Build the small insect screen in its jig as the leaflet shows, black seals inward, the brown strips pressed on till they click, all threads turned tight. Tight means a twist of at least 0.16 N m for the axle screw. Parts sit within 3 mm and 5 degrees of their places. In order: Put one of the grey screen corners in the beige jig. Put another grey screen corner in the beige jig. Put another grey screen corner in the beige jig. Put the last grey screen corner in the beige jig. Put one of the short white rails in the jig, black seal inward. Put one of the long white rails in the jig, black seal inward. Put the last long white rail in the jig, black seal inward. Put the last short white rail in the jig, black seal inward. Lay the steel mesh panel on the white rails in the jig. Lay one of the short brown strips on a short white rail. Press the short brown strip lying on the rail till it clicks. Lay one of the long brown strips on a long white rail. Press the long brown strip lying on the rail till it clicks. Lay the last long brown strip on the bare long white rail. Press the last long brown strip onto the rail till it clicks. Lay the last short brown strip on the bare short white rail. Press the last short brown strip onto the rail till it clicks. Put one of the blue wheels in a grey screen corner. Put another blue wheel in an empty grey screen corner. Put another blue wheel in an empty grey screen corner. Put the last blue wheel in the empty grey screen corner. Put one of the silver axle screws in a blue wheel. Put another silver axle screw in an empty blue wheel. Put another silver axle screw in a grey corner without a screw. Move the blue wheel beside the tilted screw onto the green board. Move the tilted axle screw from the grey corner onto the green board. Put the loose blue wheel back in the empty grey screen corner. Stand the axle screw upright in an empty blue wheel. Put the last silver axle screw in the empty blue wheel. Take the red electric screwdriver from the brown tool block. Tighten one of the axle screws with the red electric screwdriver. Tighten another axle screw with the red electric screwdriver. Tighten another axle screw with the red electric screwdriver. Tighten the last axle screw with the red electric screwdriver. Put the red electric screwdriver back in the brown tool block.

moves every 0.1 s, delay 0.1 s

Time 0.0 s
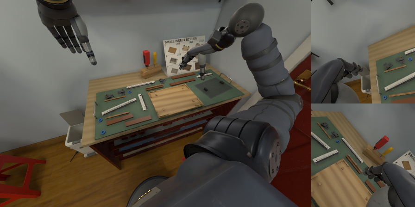C548 R542564355500600500437500578096t515488623i521606624m504606625r487607622l472604602e611569311 L448534331500600500563500423096t515512623i521394624m504394625r487393622l472396602e412507252 E461548

hold
R500498500 L500498500
R500493500e500493500 L500493500e500493500
R500487500e500487499 L500487500e500486500
R500482499e500482499 L500482499e499481500
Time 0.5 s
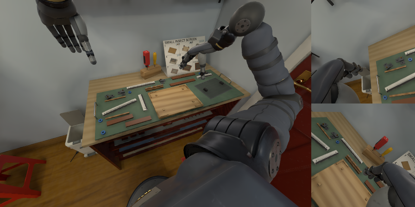C548 R542564355500600500437500578096t515488623i521606624m504606625r487607622l472604602e611569311 L448534331500600500563500422096t515512623i521394624m504394625r487393622l472396602e413508252 E461548

R500477499e500478501 L500477499e500479500
R500472499e499475503 L500472499e502477500
R500475500e499477502 L500475500e502478500
R500479500e500479500 L500479500e500479500
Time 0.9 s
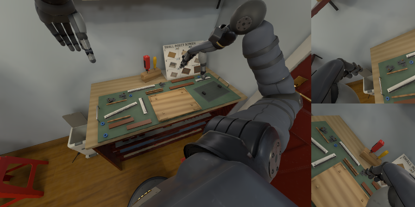C548 R542562355500600500437500578096t515488623i521606624m504606625r487607622l472604602e610568312 L448532331500600500563500422096t515512623i521394624m504394625r487393622l472396602e413507252 E461548

R500480500e500480499 L500480500e499479500
R499478500e500478500 L500478499e500478500
R499478500e500478500 L499479499e500479499
R500481499e500481499 L499481500e500480500
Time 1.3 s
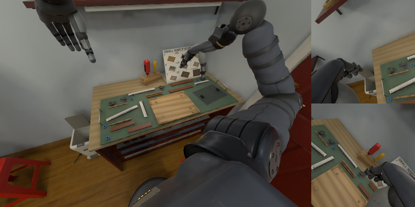C548 R542562355500600500437500578096t515488623i521606624m504606625r487607622l472604602e610569312 L448533331500600500563500422096t515512623i521394624m504394625r487393622l472396602e413508252 E461548

R500481499e500481499 L500481500e500480500
R500479500e500480500 L500480500e500480500
R500480500e500480500 L500480500e500480500
R500480500e500480500 L500479500e500480500
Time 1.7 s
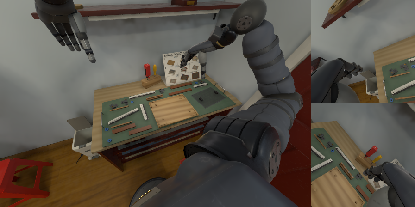C548 R542562355500600500437500578096t515488623i521606624m504606625r487607622l472604602e610568312 L448533331500600500563500422096t515512623i521394624m504394625r487393622l472396602e413507252 E461548

R500480500e500480500 L500480499e500480500
R500484500e501482498 L500484499e498482500
R500490499e501487496 L500490500e497486500
hold
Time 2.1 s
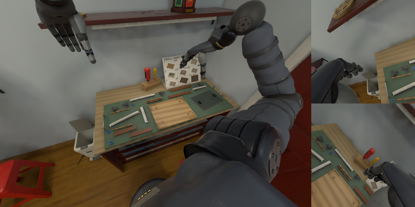C548 R542563355500600500437500578096t515488623i521606624m504606625r487607622l472604602e611569311 L448534331500600500563500423096t515512623i521394624m504394625r487393622l472396602e413508252 E461548

hold
hold
hold
hold
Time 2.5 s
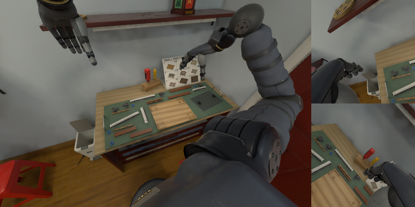C548 R542564355500600500437500578096t515488623i521606624m504606625r487607622l472604602e611569310 L448535331500600500563500422096t515512623i521394624m504394625r487393622l472396602e412508252 E461548

L500499499
B500500496
B500500488
B500500480
B500500472
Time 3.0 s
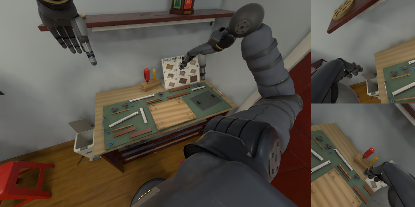C548 R542564355500600500437500578096t515488623i521606624m504606625r487607622l472604602e612569310 L448535331500600500563500422096t515512623i521394624m504394625r487393622l472396602e413507253 E461548

B500500465
B500500459
R501499500 L501499500 B500500453
B500500446
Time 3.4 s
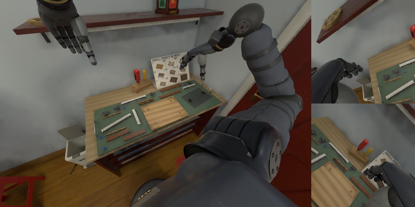C548 R542564355500600500437500578096t515488623i521606624m504606625r487607622l472604602e611569311 L448535331500600500563500422096t515512623i521394624m504394625r487393622l472396602e412507252 E461548

R501500499 L501500500 B500500440
B500500436
B500500431
B500500427
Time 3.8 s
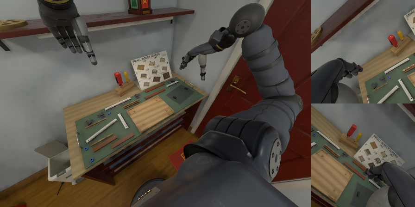C548 R542564355500600500437500578096t515488623i521606624m504606625r487607622l472604602e613569307 L448535331500600500563500422096t515512623i521394624m504394625r487393622l472396602e414507255 E461548

B500500424
B500500422
B500500419
R501499500 L501499500 B500500418
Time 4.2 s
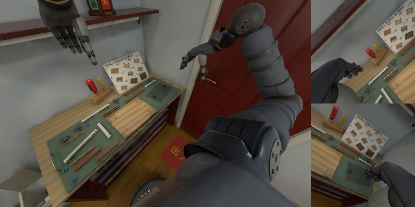C548 R542564355500600500437500578096t515488623i521606624m504606625r487607622l472604602e611569310 L448535331500600500563500422096t515512623i521394624m504394625r487393622l472396602e413507252 E461548

B500500418
B500500418
B500500418
B500500420
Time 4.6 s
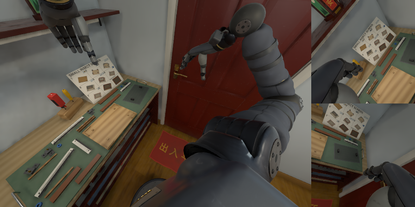C548 R542564355500600500437500578096t515488623i521606624m504606625r487607622l472604602e614569307 L448534332500600500563500422096t515512623i521394624m504394625r487393622l472396602e414507255 E461548

B500500423
R499500499 B500500426
L499500499 B500500430
B500500435
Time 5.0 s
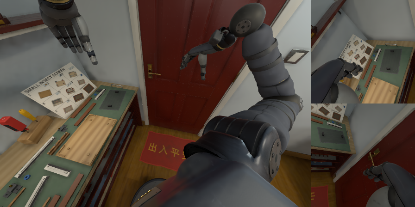C548 R542564355500600500437500578096t515488623i521606624m504606625r487607622l472604602e613569308 L448534332500600500563500422096t515512623i521394624m504394625r487393622l472396602e414507255 E461548

B500500440
B500500445
L499500499 B500500451
B500500457
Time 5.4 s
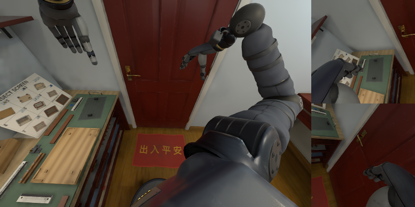C548 R542564355500600500437500578096t515488623i521606624m504606625r487607622l472604602e612569309 L448535331500600500563500422096t515512623i521394624m504394625r487393622l472396602e413507254 E461548

L499500499 B500500464
B500500471
R498499500 B500500479
L498500499 B500500487
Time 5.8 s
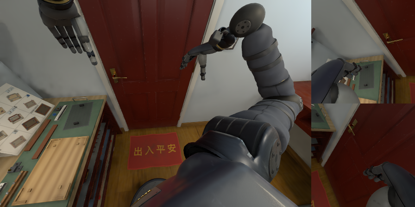C548 R542564355500600500437500578096t515488623i521606624m504606625r487607622l472604602e611569310 L448535331500600500563500422096t515512623i521394624m504394625r487393622l472396602e412507252 E461548

R498500500 B500500494
B505500499
B514500500
R498500501 B526500500
